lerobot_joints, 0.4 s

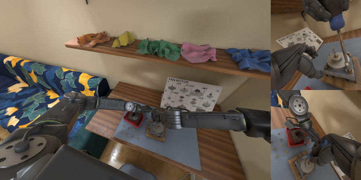R joints 86 29 -110 126 39 -65 86, 405 4 246, -7 2 -100, 89 45 -5, 20, tips 12 22 104, 20 53 105, 4 55 105, -9 36 47, -18 35 43. L joints 56 41 -95 92 113 -8 -34, 478 30 138, -4 -46 -89, -63 70 -33, 49, tips 13 -8 104, 20 -70 106, 5 -70 105, -8 -34 55, -18 -33 50. Torso joints 841. Base. Camera 131 28 753, 66 23 -71, 33 -94 0
{"right_j1.pos": 85.9, "right_j2.pos": 29.1, "right_j3.pos": -109.6, "right_j4.pos": 125.7, "right_j5.pos": 38.7, "right_j6.pos": -65.5, "right_j7.pos": 86.2, "right_grip.pos": 24, "right_thumb_x.pos": 12.0, "right_thumb_y.pos": 21.6, "right_thumb_z.pos": 104.0, "right_index_x.pos": 20.0, "right_index_y.pos": 52.7, "right_index_z.pos": 105.5, "right_middle_x.pos": 4.4, "right_middle_y.pos": 54.9, "right_middle_z.pos": 105.0, "right_ring_x.pos": -8.5, "right_ring_y.pos": 35.9, "right_ring_z.pos": 47.1, "right_little_x.pos": -18.1, "right_little_y.pos": 34.6, "right_little_z.pos": 43.0, "left_j1.pos": 55.8, "left_j2.pos": 41.1, "left_j3.pos": -95.2, "left_j4.pos": 91.8, "left_j5.pos": 112.8, "left_j6.pos": -8.4, "left_j7.pos": -34.1, "left_grip.pos": 61, "left_thumb_x.pos": 12.6, "left_thumb_y.pos": -8.5, "left_thumb_z.pos": 104.5, "left_index_x.pos": 19.7, "left_index_y.pos": -69.9, "left_index_z.pos": 105.6, "left_middle_x.pos": 5.4, "left_middle_y.pos": -70.1, "left_middle_z.pos": 105.4, "left_ring_x.pos": -8.1, "left_ring_y.pos": -33.9, "left_ring_z.pos": 55.5, "left_little_x.pos": -18.0, "left_little_y.pos": -32.6, "left_little_z.pos": 50.0, "t1.pos": 841.0, "forward.pos": 0.0, "left.pos": 0.0, "turn_left.pos": 0.0}

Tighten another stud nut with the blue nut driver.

{"right_j1.pos": 99.5, "right_j2.pos": 29.6, "right_j3.pos": -123.0, "right_j4.pos": 118.1, "right_j5.pos": 66.3, "right_j6.pos": -29.0, "right_j7.pos": 33.6, "right_grip.pos": 6, "right_thumb_x.pos": 13.7, "right_thumb_y.pos": 42.5, "right_thumb_z.pos": 97.0, "right_index_x.pos": 18.2, "right_index_y.pos": 42.3, "right_index_z.pos": 101.9, "right_middle_x.pos": 4.2, "right_middle_y.pos": 43.9, "right_middle_z.pos": 100.2, "right_ring_x.pos": -8.5, "right_ring_y.pos": 35.7, "right_ring_z.pos": 47.1, "right_little_x.pos": -17.8, "right_little_y.pos": 34.6, "right_little_z.pos": 43.0, "left_j1.pos": 55.8, "left_j2.pos": 41.2, "left_j3.pos": -95.2, "left_j4.pos": 91.8, "left_j5.pos": 112.8, "left_j6.pos": -8.4, "left_j7.pos": -34.1, "left_grip.pos": 61, "left_thumb_x.pos": 12.6, "left_thumb_y.pos": -8.5, "left_thumb_z.pos": 104.5, "left_index_x.pos": 19.7, "left_index_y.pos": -70.0, "left_index_z.pos": 105.6, "left_middle_x.pos": 5.4, "left_middle_y.pos": -70.2, "left_middle_z.pos": 105.4, "left_ring_x.pos": -8.1, "left_ring_y.pos": -33.8, "left_ring_z.pos": 55.2, "left_little_x.pos": -17.9, "left_little_y.pos": -32.6, "left_little_z.pos": 50.1, "t1.pos": 841.0, "forward.pos": 0.0, "left.pos": 0.0, "turn_left.pos": 0.0}
